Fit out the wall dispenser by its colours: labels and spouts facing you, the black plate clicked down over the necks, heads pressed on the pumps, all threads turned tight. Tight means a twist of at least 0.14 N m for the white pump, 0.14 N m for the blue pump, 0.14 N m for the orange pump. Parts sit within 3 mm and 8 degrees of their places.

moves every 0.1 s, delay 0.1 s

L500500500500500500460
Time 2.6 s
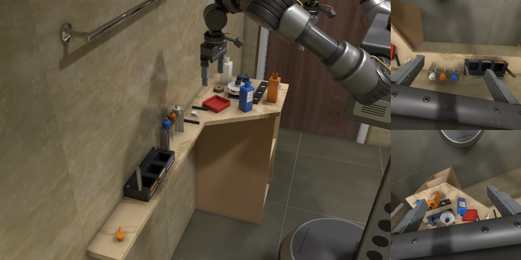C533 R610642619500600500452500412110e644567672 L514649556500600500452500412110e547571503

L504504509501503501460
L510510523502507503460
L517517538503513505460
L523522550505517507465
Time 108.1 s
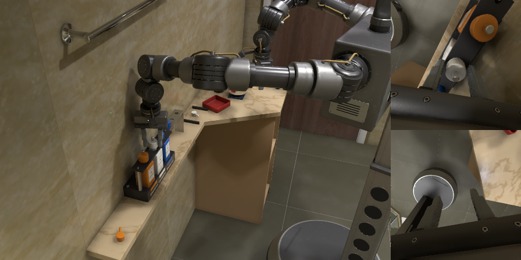C533 R567687617500600500488500599052e607597658 L461699524500600499400500496042e510614493

L500499501501456500500e500501499
L500500501500457500500e500499501
L500500500500457500500
L500500500500457500500e500500501
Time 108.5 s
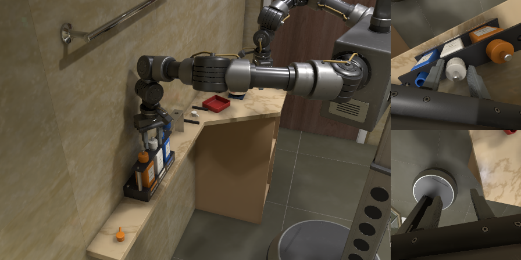C533 R567687618500600500488500599052e607597658 L461699525500600500421500439042e510614491

L500500499500456500500e500499501
L501499500500456500500
L501499500500457500500e500499500
L501500500500458500500
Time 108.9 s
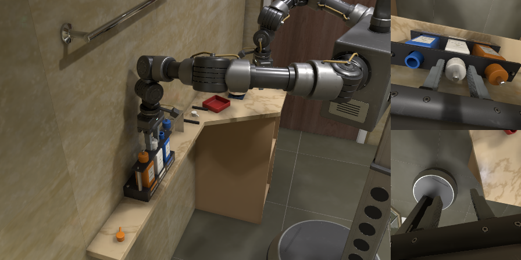C533 R567687618500600500488500599052e607597658 L461699524500600500470500404042e510614491

L500499500500463500500
L500500500500476500500
hold
hold
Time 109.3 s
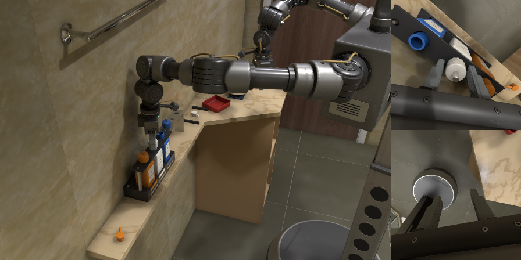C533 R567687617500600500488500599052e607597658 L461699524500600500513500401042e510615491

L500500500500500500500
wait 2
L501500500500502500484
L501500500500507500500e501494498
L500500499500527501500
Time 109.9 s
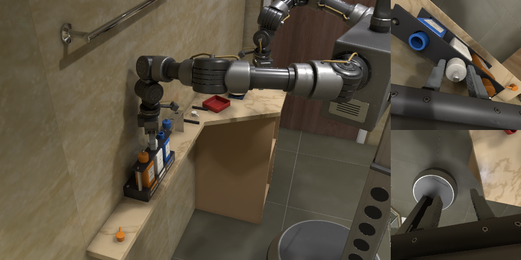C533 R567687617500600500488500599052e607597658 L461699524500600500511500401033e510615492

L500500500500548500500
L500500500500560500500
L500500500500563500500
L501500500499564500490
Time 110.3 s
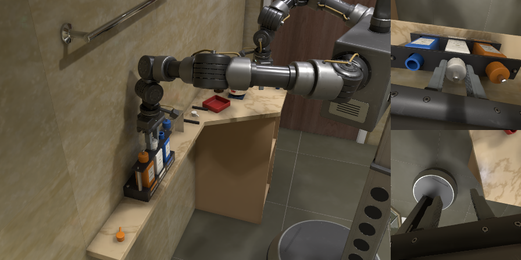C533 R567687618500600500488500599052e607597658 L461699524500600500448500415033e510612491

L501500500499564500500
L500500500500564500500e500496503
L500500500500563500500
L501500500500563500500e500500500
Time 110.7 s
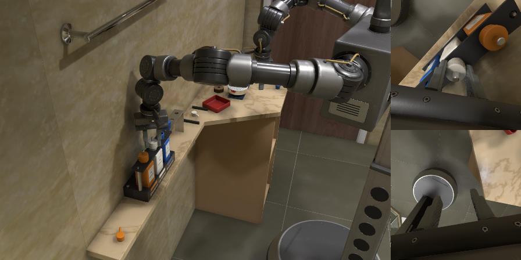C533 R567687618500600500488500599052e607597658 L461699524500600500401500487033e510610492

L501500500500564500500e500502498
L501500500500563500500e500502498
L500500500500559500500e500500500
L501500500499539500500
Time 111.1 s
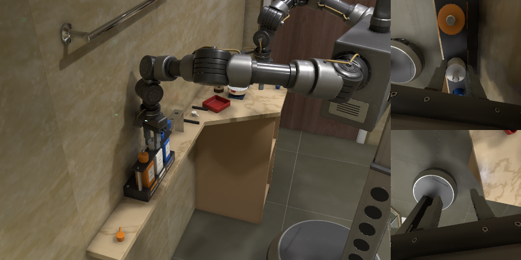C533 R567687617500600500488500599052e607597658 L461700524500600500427499568033e510610492

L501500500500517500500
hold
L500500500500500499500
hold
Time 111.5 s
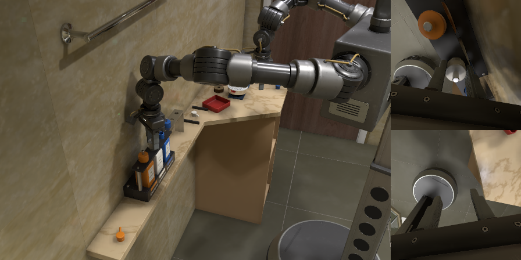C533 R567687618500600500488500599052e607597658 L461700524500600501446499584033e510609492

hold
hold
L501499500500498500510
L501499500500493500508
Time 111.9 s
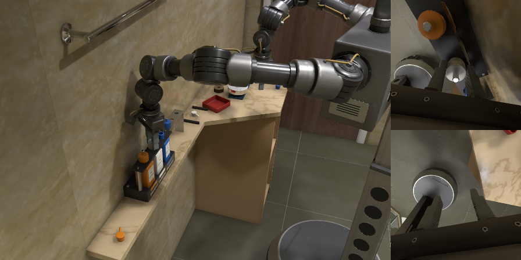C533 R567687618500600500488500599052e607597658 L461700524500600500445500584033e510610493

L501500500500473500500
L500500500500452500500
L500500500500439500500
L500500500500437500500
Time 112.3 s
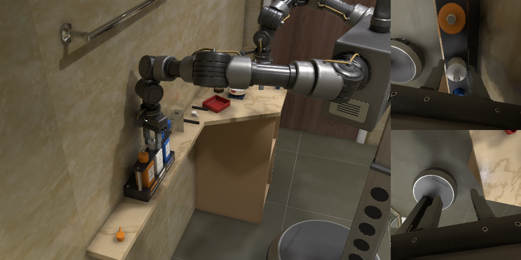C533 R567687618500600500488500599052e607597658 L461699524500600500414500551041e510611492

L500500500500437500500e500504497
L500500499500437500500
L500499500500437500500e500499501
L501500500500436500500e500500500
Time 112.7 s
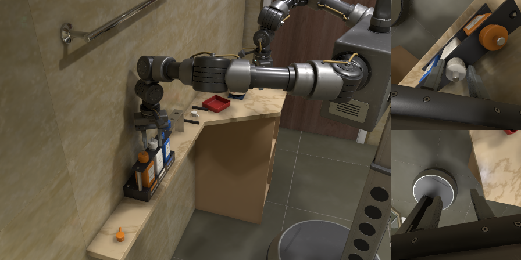C533 R567687617500600500488500599052e607597658 L461700524500600500406500465041e510614491

L500499501501436500500e500499500
L500500500500437500500e500500500
L500500500500437500500
L501500500500441500500e500502499
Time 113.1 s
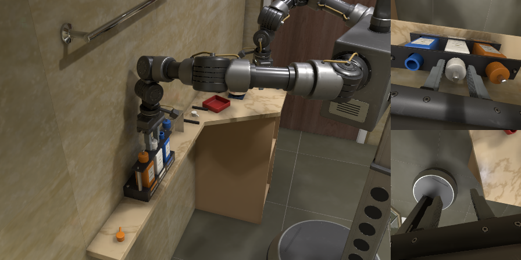C533 R567687617500600500488500599052e607597658 L461699524500600500468500405041e510614491

L501500500500462500500
L500499500500484500500
hold
hold
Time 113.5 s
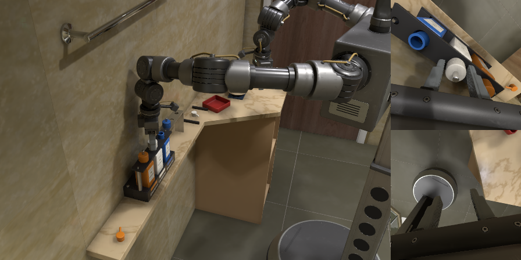C533 R567687617500600500488500599052e607597658 L461699524500600500514500401041e510615492

hold
L500500500500502500486
L500500500500508500500
L500500500500528500500
L500500500500549500500
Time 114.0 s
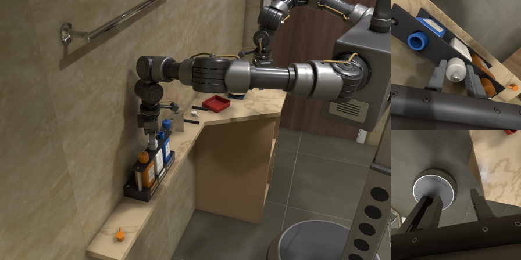C533 R567687618500600500488500599052e607597658 L461700524500600500509500400033e510615492

L500500500500561500500e501489502
L500500500500563500500
L500500500500563500490
L500500500500563500500
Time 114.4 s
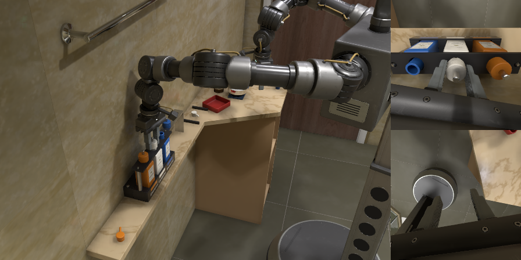C533 R567687618500600500488500599052e607597658 L461700524500600500438500422033e510611492

L500500500500564500500e500499501
L501500500500563500500
L501500500500563500500e500501499
L501500500500564500500e500500499
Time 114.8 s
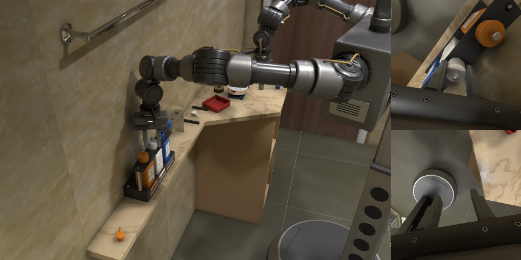C533 R567687618500600500488500599052e607597658 L461700524500600500400500498033e510610492

L501500500499564500500e500501500
L501500500499560500500
L500500500499538500500e500501501
L500500500500516500500
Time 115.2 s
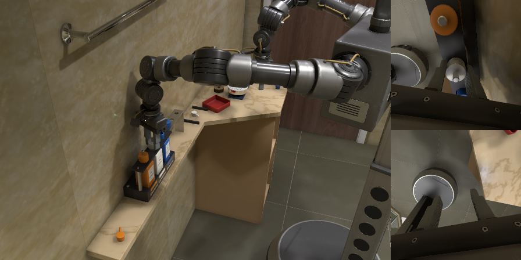C533 R567687617500600500488500599052e607597658 L461700524500600500434500575033e510610492

hold
hold
hold
L501499500499498500510
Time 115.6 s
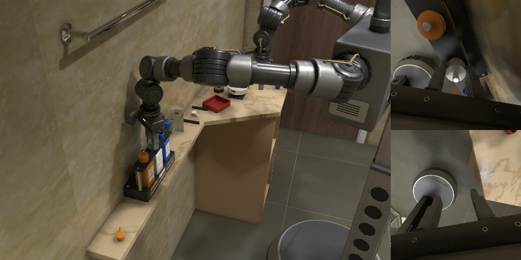C533 R567687617500600500488500599052e607597658 L461700524500600501445499584033e510610492

L500499500499493500508
L500500500500473500500
L500500500501452500500
L500500499501439500500
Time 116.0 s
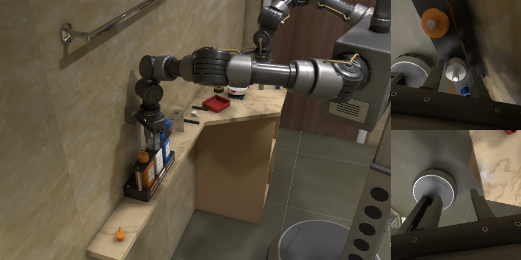C533 R567687618500600500488500599052e607597658 L461700525500600500433500575041e510611492

L500500500500437500500
L501500500500436500500e500502500
L501500500500436500500
L501499500500437500500e500499501
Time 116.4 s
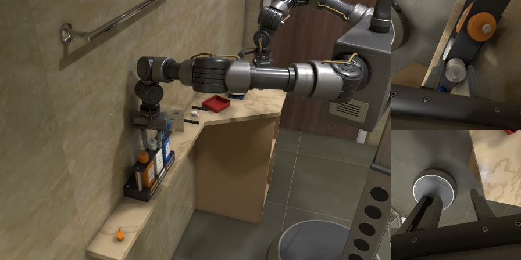C533 R567687617500600500488500599052e607597658 L461700524500600500400500497041e510614491

L500500499500437500500e500498500
L500499500501438500500
L500500500501437500500e500500500
L500500500501436500500
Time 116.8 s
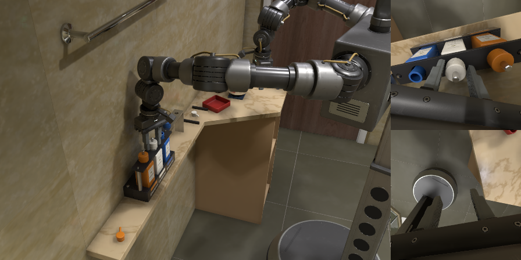C533 R567687618500600500488500599052e607597658 L461700524500600500438500421041e510614491

L500499501500441500500
L501500500500461500500
hold
hold
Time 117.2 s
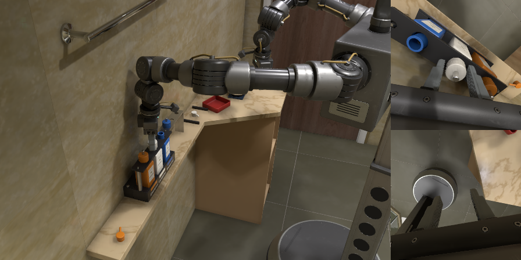C533 R567687618500600500488500599052e607597658 L461700524500600500511500401041e509616491

L500499500500500500500
hold
L500500500500501500486e500497502
L500500500500503500500e500495502
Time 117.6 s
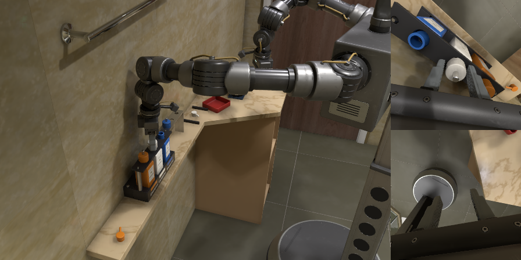C533 R567687618500600500488500599052e607597658 L461700524500600500513500401041e509616491

L500500500500516500500e501491500
L500500500500539500500
L501500500500556500500
L500500500500563500500
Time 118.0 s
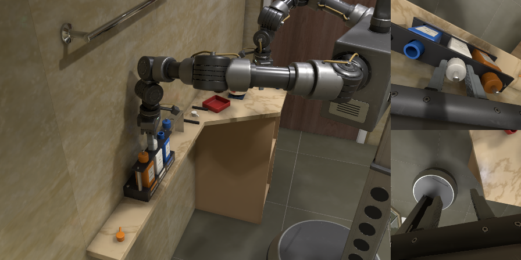C533 R567687617500600500488500599052e607597658 L461700524500600500478500402033e510614492

L500500500500564500490
L501500500499564500500
L501500500499564500500
L500500500499563500500e500499502
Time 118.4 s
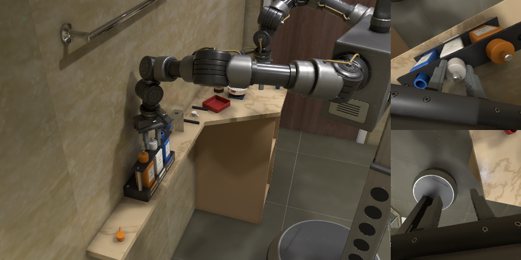C533 R567687618500600500488500599052e607597658 L461700524499600500411500455033e510611492

L500500500499563500500
L500500499499564500500e500501499
L501500499499564500500e499504501
L500500499499563500500
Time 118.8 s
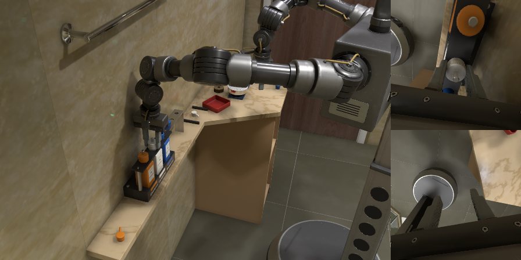C533 R567687618500600500488500599052e607597658 L461700524500600501409500542033e510610492

L500500500499550500500e500502500
L500499500499527500500
hold
hold
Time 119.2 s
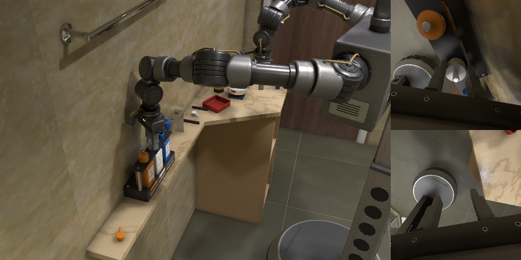C533 R567687618500600500488500599052e607597658 L461700524500600500445500584033e510611492

L501500499500500500500
hold
hold
L500499500499498500510
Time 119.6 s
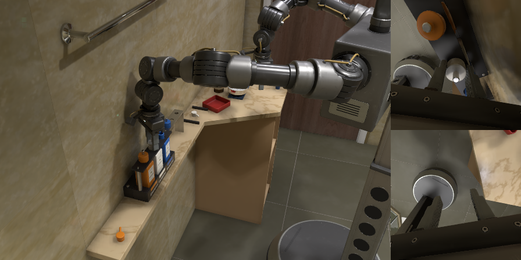C533 R567687618500600500488500599052e607597658 L461700524500600501445499584033e510611492

L500499500499493500508
L500499500500473500500
L501500500500452500500
L500500500500440500500
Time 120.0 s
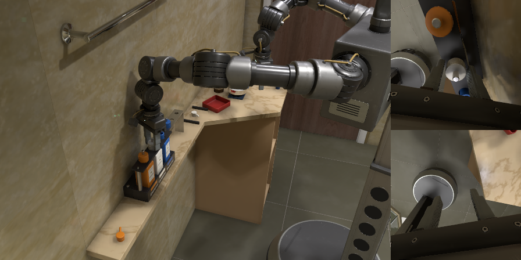C533 R567687618500600500488500599052e607597658 L461700524500600500427500568041e510612492

L500500500500436500500e499507501
L500500500500436500500e500501499
L501500500500436500500e500499501
L501500500500437500500
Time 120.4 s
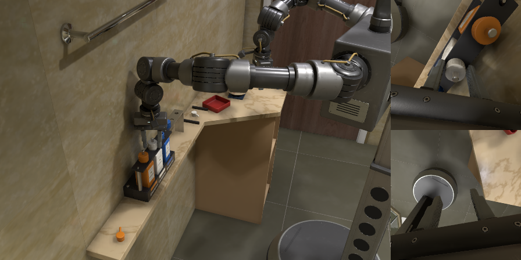C533 R567687618500600500488500599052e607597658 L461700524500600500401500486041e510614491

L500499500500437500500e500500500
L500500500501436500500e500498501
L500500500501436500500
L501500500500437500500e500500500
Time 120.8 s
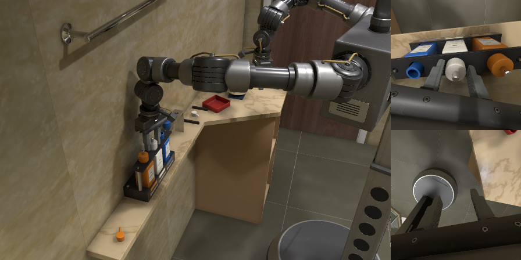C533 R567687617500600500488500599052e607597658 L461700524500600500448500414041e510614492

L500500500500441500500
L500499501500462500500
L500500500500484500500
hold
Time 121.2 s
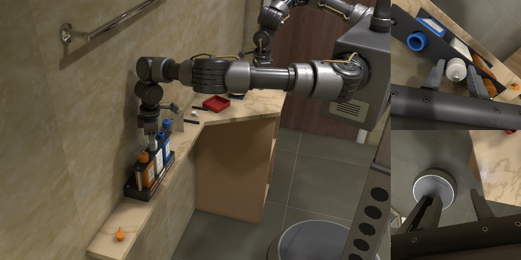C533 R567687618500600500488500599052e607597658 L461700524500600500512500401041e509616492

hold
hold
L501499500500502500486
L501499501500507500500
L500500500500527500500e501492499
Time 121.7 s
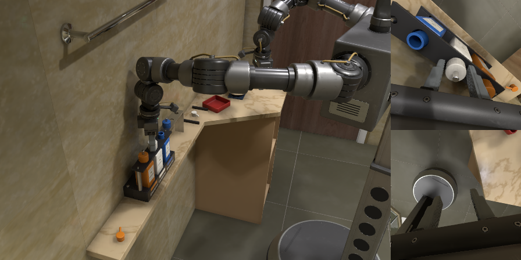C533 R567687618500600500488500599052e607597658 L461700524500600500513500401037e509616492

L500500500500549500500
L500500500500561500500
L500500500500563500500
L500500500500564500490
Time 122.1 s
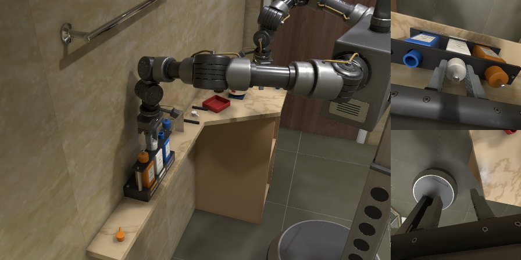C533 R567687618500600500488500599052e607597658 L461700524500600500457500410033e510613492

L501500500500564500500
L501500500499564500500e500499502
L500500500499563500500
L500500500500563500500e500500500
